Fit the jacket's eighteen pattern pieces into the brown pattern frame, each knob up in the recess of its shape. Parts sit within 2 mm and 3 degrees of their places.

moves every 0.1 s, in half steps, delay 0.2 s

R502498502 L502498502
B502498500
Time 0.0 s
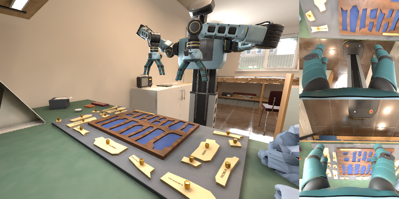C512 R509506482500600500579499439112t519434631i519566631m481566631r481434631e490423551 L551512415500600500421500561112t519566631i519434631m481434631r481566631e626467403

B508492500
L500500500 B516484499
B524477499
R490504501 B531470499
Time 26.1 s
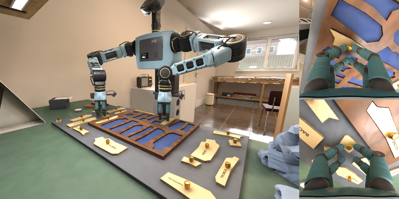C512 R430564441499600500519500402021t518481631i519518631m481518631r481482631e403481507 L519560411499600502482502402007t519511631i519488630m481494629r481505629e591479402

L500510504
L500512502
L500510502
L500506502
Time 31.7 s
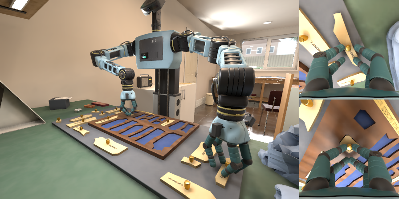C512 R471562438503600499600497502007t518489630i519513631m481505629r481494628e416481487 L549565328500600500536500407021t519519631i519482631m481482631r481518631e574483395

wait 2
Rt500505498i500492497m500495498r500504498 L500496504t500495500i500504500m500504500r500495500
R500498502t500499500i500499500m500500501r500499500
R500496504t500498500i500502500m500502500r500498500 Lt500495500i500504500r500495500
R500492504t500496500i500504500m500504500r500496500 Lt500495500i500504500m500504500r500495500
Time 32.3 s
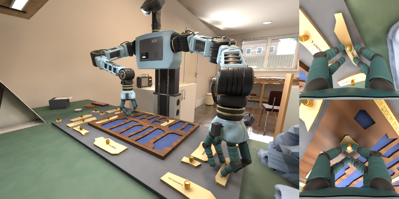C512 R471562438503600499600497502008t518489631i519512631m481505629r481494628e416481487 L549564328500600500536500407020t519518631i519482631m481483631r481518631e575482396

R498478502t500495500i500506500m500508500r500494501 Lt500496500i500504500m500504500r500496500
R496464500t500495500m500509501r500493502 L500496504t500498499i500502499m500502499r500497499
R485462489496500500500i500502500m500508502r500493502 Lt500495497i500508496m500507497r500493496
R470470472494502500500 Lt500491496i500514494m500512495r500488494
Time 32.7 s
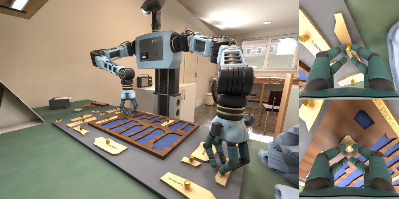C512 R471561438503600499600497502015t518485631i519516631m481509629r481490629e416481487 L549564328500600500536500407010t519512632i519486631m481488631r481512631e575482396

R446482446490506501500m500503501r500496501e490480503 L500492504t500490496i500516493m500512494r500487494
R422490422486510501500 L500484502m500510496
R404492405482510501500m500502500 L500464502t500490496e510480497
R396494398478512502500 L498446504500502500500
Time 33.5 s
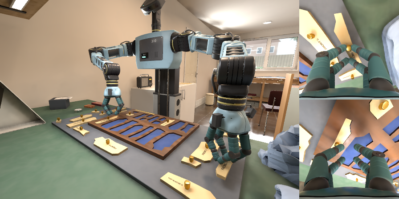C512 R452555417502599487600498495021t518482631i519519631m481518631r481482631e413477488 L549557328500600500534500406008t519511630i519488630m481494629r481505628e579478396

R397496398476512506500e534506469 L428490582502602500500
R400498404478512506500 L425496590502610500500
R420510422482510505500 L427498592502614500500
R441522445486506505500 L429498592502614502500
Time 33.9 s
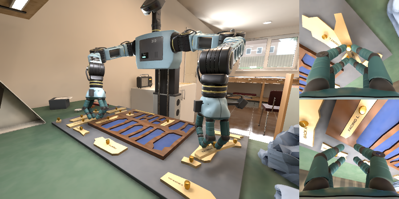C512 R435555400498597476599499489021t518482631i519519631m481519631r481482631e417478485 L541553337501600499495499400007t519511630i519488630m481494629r481505628e584475397

R465522469 L433498590502614502500
R483512487494502502500 L433498588502614500500
L434500584502614500500
L436500581502612500500
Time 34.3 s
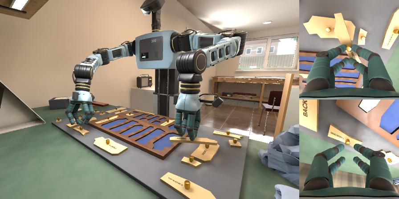C512 R424557389495595469599500485021t518482631i519519631m481519631r481482631e424481479 L529552351500600499437499422007t519511630i519488630m481494629r481505628e586475398

R500500502 L438498579502612500500
L440498575502612500500
L440498573502612500500e471504488
L439498569500612502500
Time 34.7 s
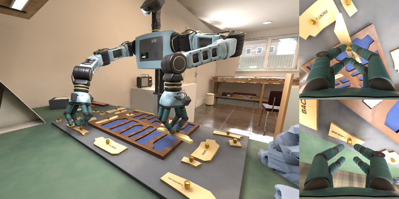C512 R423558388495595468599500484021t518482631i519519631m481519631r481482631e425481479 L519553364500600500403500474007t519511630i519488630m481494629r481505628e585476397

L439498567500612502500
L439498565500612500500
L439498561500610500500
L440500555500604500500
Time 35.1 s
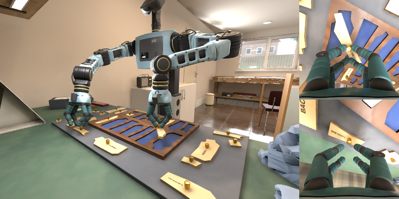C512 R423558388495595468599500484021t518482631i519519631m481519631r481482631e425481479 L509553375500600500407500536007t519511630i519488630m481494629r481505628e580477396

L449506544502586500500
L463516533502564500500
L478532522500538500500
L489540513
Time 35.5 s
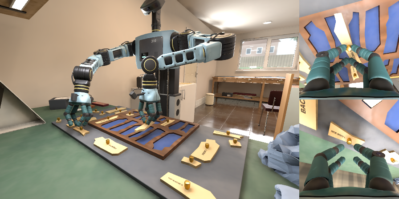C512 R423558388495595468599500484021t518482631i519519631m481519631r481482631e425481479 L499553384500600500442500582007t519511630i519488630m481494629r481505628e573479394

L496534506
hold
hold
hold
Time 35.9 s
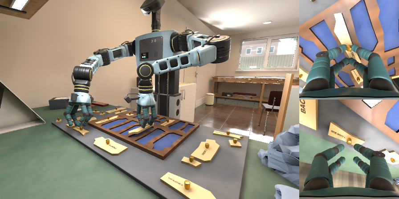C512 R423558388495595468599500484021t518482631i519519631m481519631r481482631e425481479 L497559386500600500456500590007t519511630i519488630m481494629r481505628e570482394

hold
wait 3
R500498506
hold
hold
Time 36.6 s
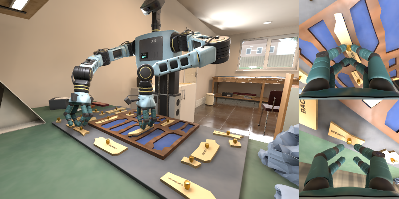C512 R423558388495595468599500484021t518482631i519519631m481519631r481482631e425481479 L497560386500600500456500590007t519511630i519488630m481494629r481505628e570482394

hold
R500512506 L500502502
R500524506 L498504502502498498500
R500526506 L498510502
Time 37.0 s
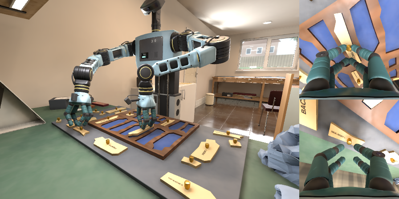C512 R423558388495595468599500484021t518482631i519519631m481519631r481482631e425481479 L497560386500600500456500590007t519511630i519488630m481494629r481505628e570482394

R500520506 L498512502
R500510504 L500512502
L500510502
hold
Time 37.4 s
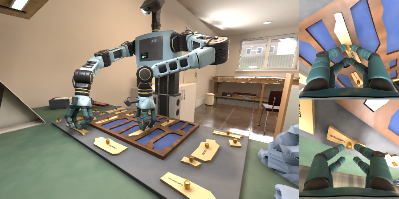C512 R423562389495595468599500484021t518482631i519519631m481519631r481482631e426483479 L496561386501600501456500590007t519511630i519488630m481494629r481505628e569483394

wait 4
L500500502
hold
hold
R500500504t500504500i500495500m500496500r500505500 Lt500495498i500508497m500504498r500495498
L500498502t500501500i500501500m500501500r500501500
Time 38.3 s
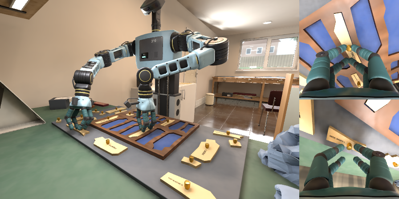C512 R423562389495595468599500484021t518482631i519519631m481519631r481482631e427484479 L496562386501600501456500590007t519511630i519488630m481494629r481505628e568483394

Rt500504500m500496500r500505500 L500496502t500502500i500498500m500498500r500502500
Rt500504500i500495500m500496500r500505500 L500492502t500504500i500496500m500496500r500504500
Rt500504500m500496500 L500478502t500504500i500495500m500495500r500504500
Rt500504500i500496500m500496500 L502462502500498498500
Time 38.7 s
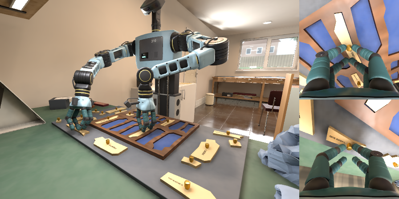C512 R423563389495595468599500484013t518486631i519514631m481515631r481487631e427484479 L497562386501600501456500590011t519513631i519486631m481492629r481507629e568483394

R500494504t500503499i500495498m500496498r500505498 L520460502500490496500t500502500i500498500m500494501r500506501
R500486504t500506497i500488495m500491496r500510495 L544466504504478494500t500502500m500494501r500506501
R500466504t500509495i500484492m500487493r500514493 L585478503507458489500m500495502r500506502
R504446506498498500500m500489495 L619486503513442485500m500496501
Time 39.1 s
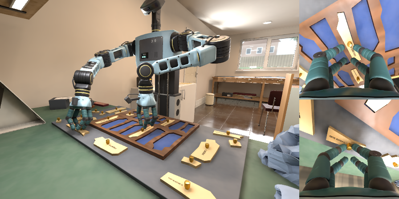C512 R423562389495595468599500484009t518487631i519513631m481510630r481491630e427484479 L498557386502600501453500588019t519517631i519482631m481487629r481512629e570481394

R519438515500490500500t500510496i500484493m500490496r500510496 L643492501517430483500r500503501
R538442527500476500500e456468526 L652496500518424480500
R568460549500456500500e451474534 L656496497521422482500
R598478568500436500500r500510495e451482540 L656496497523420484500
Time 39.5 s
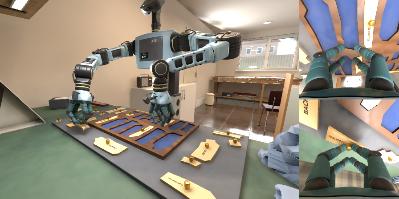C512 R425555389495594468599500487007t518488630i519511631m481507628r481495628e422480480 L517555386508599509428499570020t519518631i519482631m481482631r481517631e582477397

R617492583502424498500e457494544 L656494495523420488500
R628498590502416498500e469496533 L658494495525420490500r500501500
R630500592502414498500 L658494493526422494500
R630500594502414498500 L658496491526422496500
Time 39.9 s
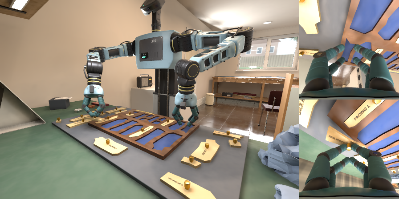C512 R440551399506594467598501520007t518488630i519512631m481507629r481495629e414477487 L542555385508597525405499532020t519518631i519482631m481482631r481518631e597470404

R630500596502414498500 L656496490524422500500
R630500596502414498500 L648498488522426500500
R628500596502414498500e507502491 L622510490518440503500
R626500596502414498500 L590522493512456501500
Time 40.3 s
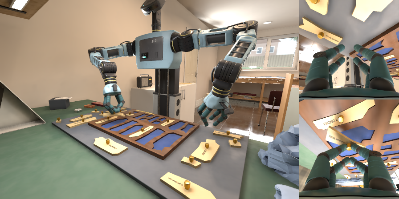C512 R461551414520594474578501562007t518488630i519512631m481507629r481495629e411477491 L567554384495592540401499489020t519518631i519482631m481482631r481519631e607462412

R622500595502416498500 L554522498508474501500
R616500591502420498500 L526514500
R596506577502432500500
R571514559500450500500
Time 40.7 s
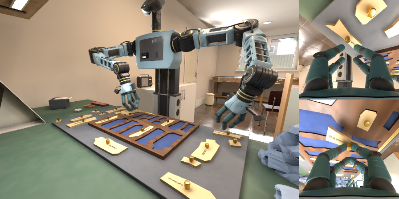C512 R481551429529595486542501591007t518488630i519512631m481507629r481495629e412477489 L581557383483588544406500465020t519518631i519482631m481482631r481519631e610460415

R541530537500470500500
R522540520
R507534509
R502520504
